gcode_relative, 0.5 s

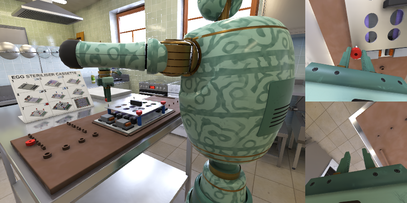R 519 -336 164, 0 0 -100, 0 100 0, 34. L 490 341 130, 0 0 -100, -100 -1 0, 28. Base. Camera -315 561 323, 82 -51 -26, -54 -84 -3

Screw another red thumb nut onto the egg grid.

T2 G91 G1 X-2.0 Y-0.5 Z-16.4 A0.0 B0.0 C0.0 S0.0
